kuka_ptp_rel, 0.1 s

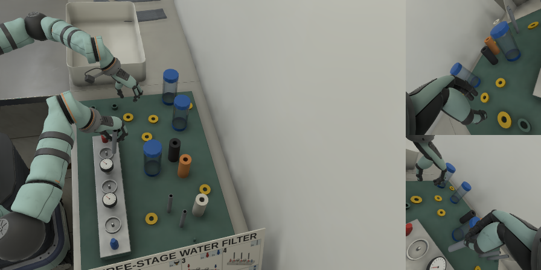R joints 115 72 -75 115 108 -96 100, 532 -156 210, 1 0 -100, 100 1 0, 1, tips 13 31 103, 17 40 104, 3 50 106. L joints 96 45 -58 87 95 -86 60, 620 45 143, 0 0 -100, -88 48 0, 33, tips 12 -17 105, 18 -62 106, 4 -62 105. Torso joints 170. Base. Camera 489 -687 985, 31 49 -81, 92 -36 14

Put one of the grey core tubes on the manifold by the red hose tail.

R: PTP_REL {A1 -0.17, A2 -1.94, A3 -0.47, A4 1.49, A5 -1.15, A6 0.29, A7 2.01}
R: GRIP(0.0)
L: GRIP(32.6)
